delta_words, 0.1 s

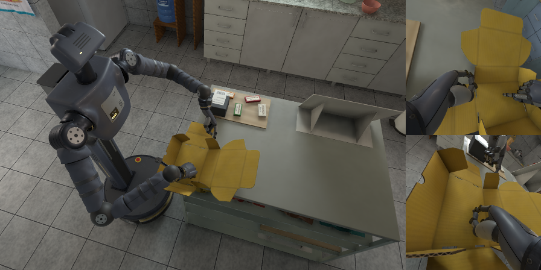R -77 1117 509, -4 100 -5, 65 6 76, 0, tips 33 78 95, 29 110 122, 6 40 64, -10 38 59, -22 37 54. L 10 1042 716, -48 62 -62, -85 -51 15, 0, tips 33 -78 95, 28 -110 122, 6 -40 64, -10 -38 59, -22 -37 55. Base. Camera 2002, 1 83 56, 100 -1 0

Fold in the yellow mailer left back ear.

R left 2 down 17 near 6 tipnear 4 cw 1 tipleft 3t500501500i495485504m500500500r500500500l500500500 L right 2 down 7 near 15 cw 7 tipright 6t500500500i501500500m500500500r500500500l500500500 B500500500
